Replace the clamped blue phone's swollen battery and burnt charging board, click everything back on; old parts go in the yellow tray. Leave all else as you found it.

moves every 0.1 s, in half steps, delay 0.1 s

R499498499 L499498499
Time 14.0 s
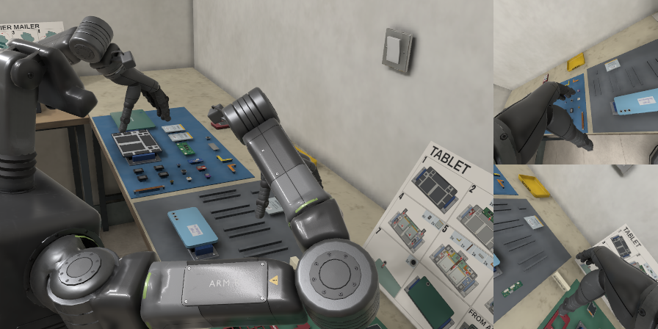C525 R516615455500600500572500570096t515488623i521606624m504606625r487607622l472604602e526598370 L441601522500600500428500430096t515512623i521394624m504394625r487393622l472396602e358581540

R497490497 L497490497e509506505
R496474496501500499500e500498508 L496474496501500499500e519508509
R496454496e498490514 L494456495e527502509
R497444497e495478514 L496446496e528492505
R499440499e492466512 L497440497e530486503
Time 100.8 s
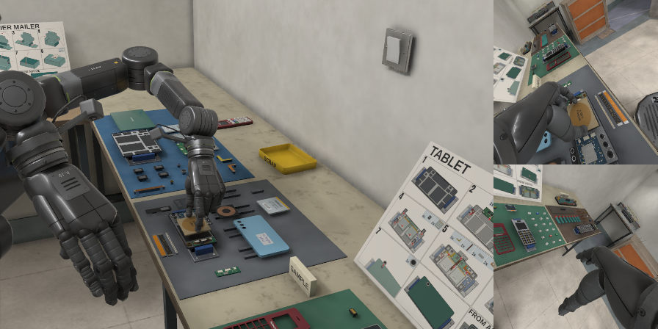C525 R451599380500600500581500442096t515488623i521606624m504606625r487607622l472604602e383583341 L471648495484598493460500592033t515486625i516420626m506455563r490458557l478459551e428586584

L497496500e500496500
hold
hold
L506492520500494500500t502471493i502530492r500499500
L518484542500486500500t502473494i502529493
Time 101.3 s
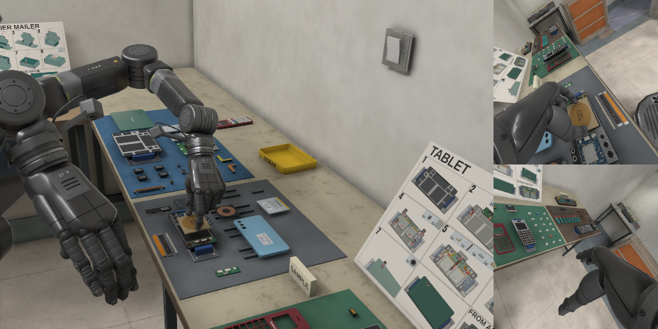C525 R451598380500600500581500442096t515488623i521606624m504606625r487607622l472604602e383584341 L471648495484598493460500592033t515486625i516420626m506455563r490458556l478458551e428585584

L535484568499474499500t502474495i502527494
L544492588499466499500t502475495
L549498600500462500500i502526494e457502537
L550498604500460500500e460500531
L552498603500460500500t501476495i501525494
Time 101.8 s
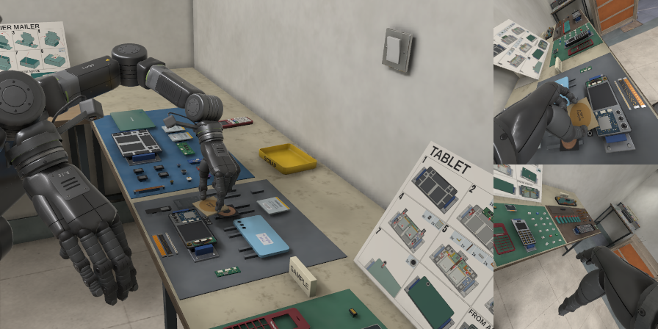C525 R450599380500600500581500442096t515488623i521606624m504606625r487607622l472604602e383584341 L481646514486598488438501579033t515486625i516420626m506455563r490457556l478458551e420586592

L552496600500460500500
L550498602500460500500
L550498602501460499500i502524495
L550500602501458499500e481500512
L550498599500458500500e488496508
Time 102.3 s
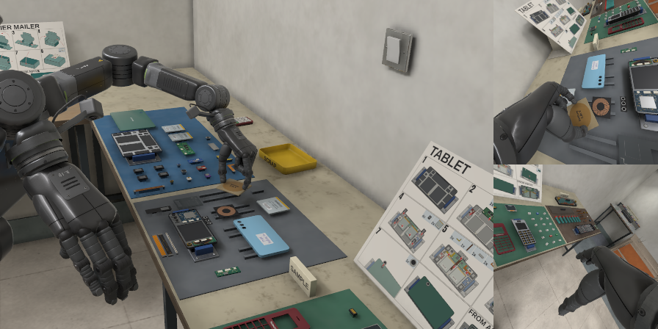C525 R450598380500600500581500442096t515488623i521606624m504606625r487607622l472604602e384584341 L494646539491598484415501553034t515487624i515421626m506455563r490457556l478458551e412588598

L550496599500460500500e492498503
L552498600501460499500e499502501
L550498602501460499500e501500499
L550498599500460500500e508498494
L552496600500460500500e515498490
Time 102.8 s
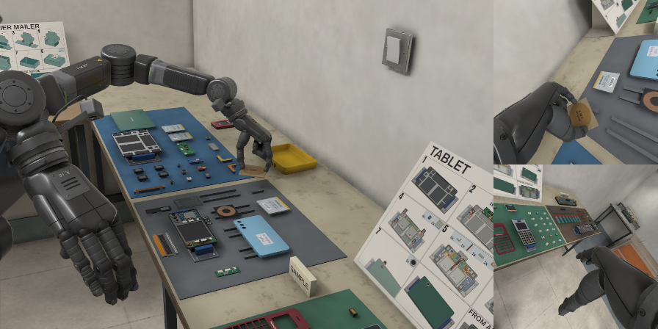C525 R451598380500600500581500442096t515488623i521606624m504606625r487607622l472604602e383584341 L507646564497598481402501520034t515487624i515421626m506455563r490457556l478458551e410588598

L550498599500460500500e518498487
L549498597501460499500e526502484
L550498599501460499500e536498476
L552496597501460499500e543500469
L550496596501460499500
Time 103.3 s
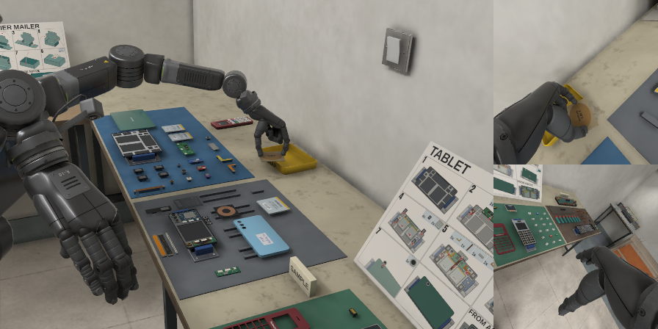C525 R451598380500600500581500442096t515488623i521606624m504606625r487607622l472604602e383584341 L521646589503598481401501486034t515487624i515421626m506455563r490457556l478458551e416588595

L547498590501462499500
L544498585501464499500
L535504565500472500500
L523514543500482500500
L512514519501492499500
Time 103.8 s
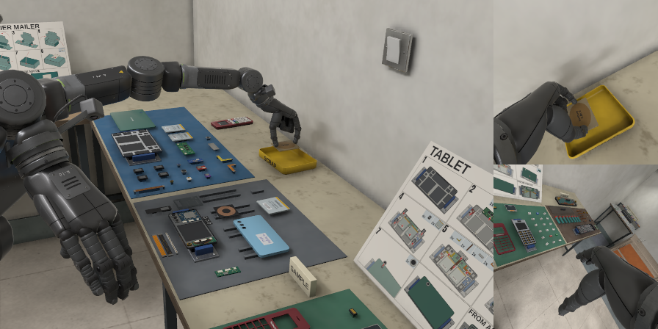C525 R451598380500600500581500442096t515488623i521606624m504606625r487607622l472604602e383584341 L531647610509598482409501458034t515487624i515421626m506455563r490457556l478458551e430593583

L504508507
L499498501
hold
hold
hold
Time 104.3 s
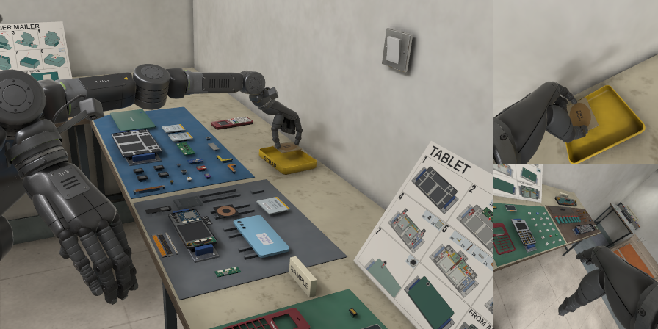C525 R450598380500600500581500442096t515488623i521606624m504606625r487607622l472604602e383584341 L532649612510598483410501456034t515487624i515421626m506455563r490457556l478458551e435597577

hold
hold
hold
L498496496
L497494494
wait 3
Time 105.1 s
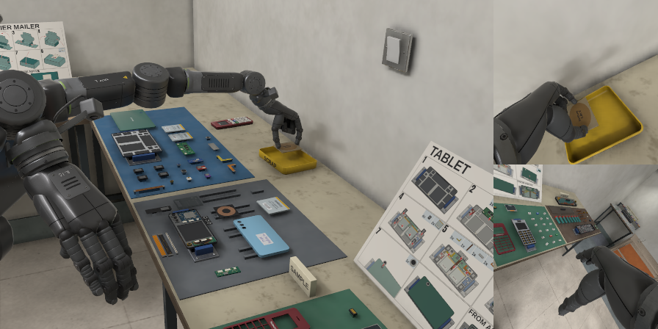C525 R451598380500600500581500442096t515488623i521606624m504606625r487607622l472604602e383584341 L533649611510598483410501456034t515487624i515421626m506455563r490457556l478458551e434596578

L490516490
L482534481
L482542481
L490536488
L494524495
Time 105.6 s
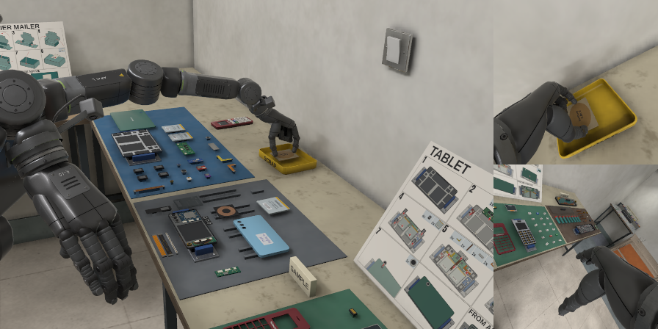C525 R450598380500600500581500442096t515488623i521606624m504606625r487607622l472604602e383584341 L530655608510598483410501456034t515487624i515421626m506455563r490457556l478458551e430595584

L497508497
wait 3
Lt501479497i502522496m500500501l500500501
L497498500t500488499i501512499m500501505r500502504
L499496499t500499500i500501500m500501509r500504506l501502505
L497494500t500503500i500496500m500499508r500502505l501503508
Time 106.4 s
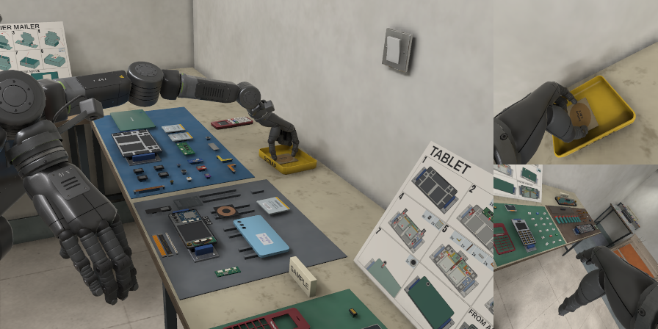C525 R451599380500600500581500442096t515488623i521606624m504606625r487607622l472604602e383584341 L530657608510598483410501456034t515487625i515421626m506456564r490457557l478458551e429597584

L497488500i500496500m500500506
L499482501t500504500i500496500m500500504r500500502
L499472499t500502500m500501502r500500502
L499462499r500500502
L499452499t500499500r500500502e499472501
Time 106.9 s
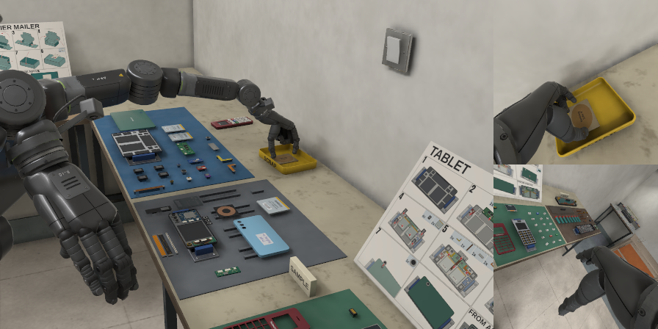C525 R451598380500600500581500442096t515488623i521606624m504606625r487607622l472604602e383584341 L530655608510598483410501456039t515490625i515417626m506456574r490460563l479461559e429595584

L499452499t500499500r500500502
L499466499
hold
L497494500
hold
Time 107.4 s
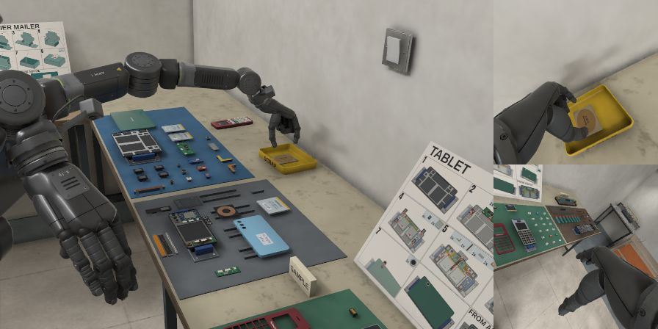C525 R450598380500600500581500442096t515488623i521606624m504606625r487607622l472604602e383584341 L530647608510598483410501456038t515490625i515416626m506456574r490460566l479461559e428591585

hold
L497498497t500501500i500499500
Lt500505501i500494501
Lt500513500i500486500
Lt500519499i500482498
Lt500517498i500485497
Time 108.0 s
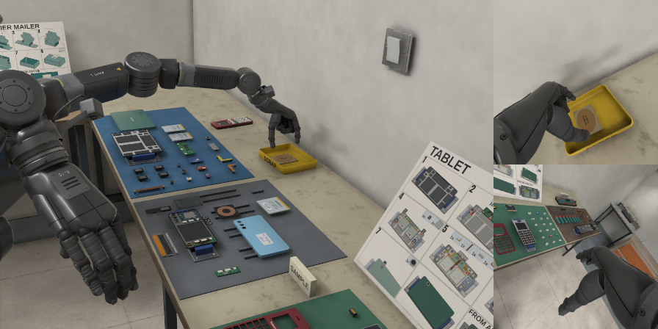C525 R451598380500600500581500442096t515488623i521606624m504606625r487607622l472604602e383584341 L530647608510598483410501456052t515498625i515406626m506456574r490460566l479461559e428590585

hold
hold
hold
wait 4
L489492479t500496501i500510502
L480490457t500491501i500516501
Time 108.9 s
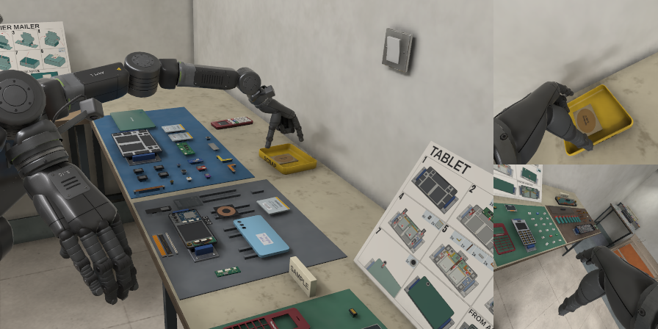C525 R451598380500600500581500442096t515488623i521606624m504606625r487607622l472604602e383584341 L530647608510598483410501456071t515512623i515394624m506456574r490460566l479461559e428590585

L468490429500500500500t500487501i500516496e456476538
L459494409t500488499i500513490e453484538
L457496397501500501500t500489494i501512483e457490531
L455496395t500489487i501511487e471488522
L457496394501502501500t501489484i502510493e479488513
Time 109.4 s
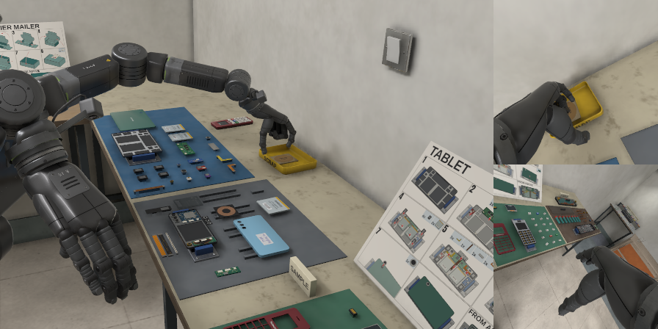C525 R450598380500600500581500442096t515488623i521606624m504606625r487607622l472604602e383584341 L522646591510598484410501456042t515495623i515419615m506456574r490460566l479461559e418586593

L455496395t501490488i502510499
L454498397t501488494i501512500
L454498397499502501500t501490498i501510500e499504504
L457498397t501489499i500505500
L455498398500502503500i501503500
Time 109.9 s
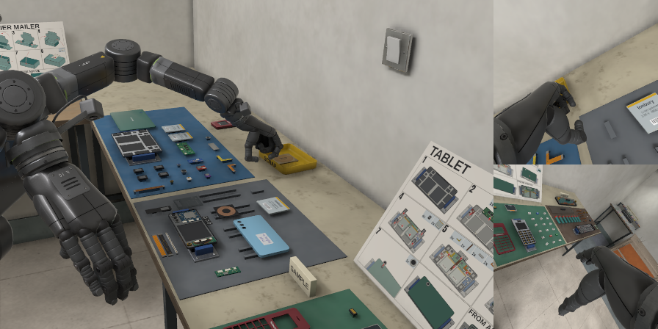C525 R450599380500600500581500442096t515488623i521606624m504606625r487607622l472604602e383584341 L512645565509598485410502457016t517477607i518436608m506456574r490460566l479461559e414584595

L455496395t500494500i500502500
L455496395501502501500t499502500i500503499e526486478
L455498395t500500498i501506497m500500498r500500499l500499499e532482472
L455498398t500499500i500500499m500500501r500500501l500500501e537482466
L455498398t501496500i500498501m500500501l500500501e540486463
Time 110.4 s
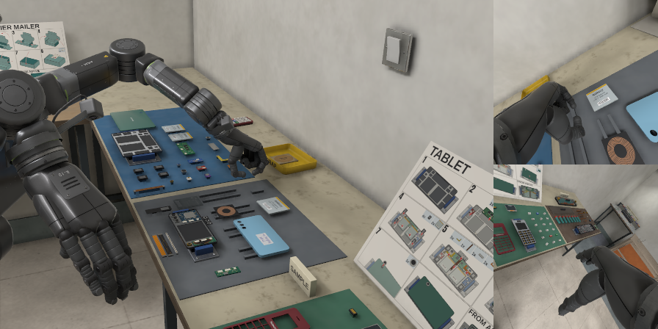C525 R451598380500600500581500442096t515488623i521606624m504606625r487607622l472604602e383584341 L501645539508599485409501458008t517472606i518440607m506456574r490460565l479461559e420582591

L455498398501502501500t501500500i499499501m500500501r500500501e544486456
L455498398t501496498i501505499m500500498r500500498l500500498e548480446
L455498398t500499500i500501500m499500500r500500499l501500500
L455496395t500495499i500503499m500500499r500500498l501500499
L455498398501502501500t499500501i499496501m500500501r500500501l500500501
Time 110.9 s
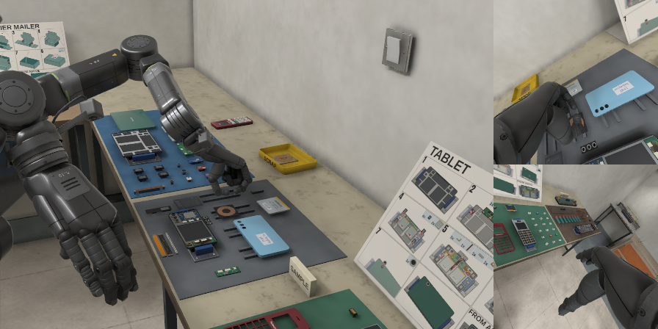C525 R451599380500600500581500442096t515488623i521606624m504606625r487607622l472604602e383584341 L490645514508599486409501459002t518467605i519442607m506457573r490460565l479461559e431578579

L455498398e548486419
L455502401t500502501e545484414
L457512405e541494415
L462528418500502503500e537512419
L474538446e526518442
